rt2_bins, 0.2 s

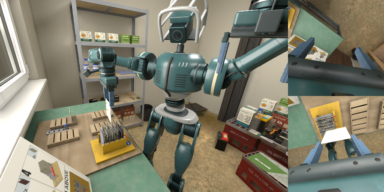R 390 -180 1101, 0 -1 -100, -39 -92 1, 77. L 372 309 1306, 0 0 -100, 0 100 0, 110. Base. Camera 755 288 1350, -76 -54 -36, -59 80 5

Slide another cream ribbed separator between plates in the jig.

0 123 154 125 128 128 128 100 128 128 128 128 128 128 0 128 128 128
